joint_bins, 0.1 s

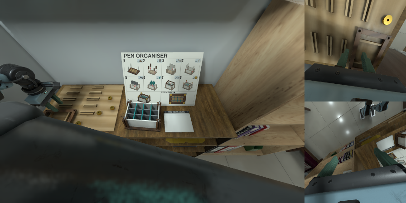R joints 18 120 29 130 -50 90 -132, 290 -321 359, 0 0 -100, 0 100 0, 110. L joints 75 98 -76 102 -89 71 -70, 317 592 77, -1 0 -100, -96 -27 1, 38. Torso joints 470. Base. Head 15 53. Camera 142 19 541, 58 15 -80, 26 -97 0

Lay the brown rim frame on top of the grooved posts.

128 128 128 128 128 128 128 255 126 127 126 127 127 125 128 88 128 128 128 128 128 128
